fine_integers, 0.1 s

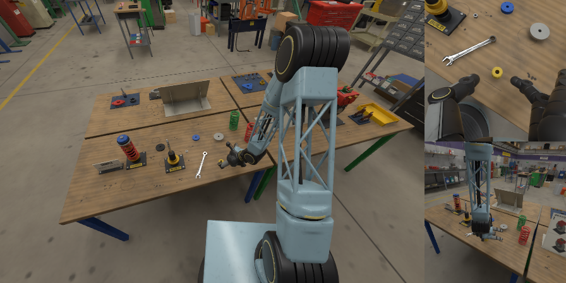R 584 156 100, 39 45 -80, 74 -67 -1, 66, tips 0 -46 176, 30 125 157, 0 44 178, -30 124 157. Camera 18 207 935, 65 4 -76, 5 -100 0
58391,15555,10024,-25199,-11232,-8288,6581,0,-4560,17582,3034,12452,15708,0,4351,17773,-3034,12445,15711

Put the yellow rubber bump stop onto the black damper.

58636,14865,8604,-25313,-11192,-8221,6499,0,-4581,17568,3034,12510,15717,0,4256,17773,-3034,12450,15705
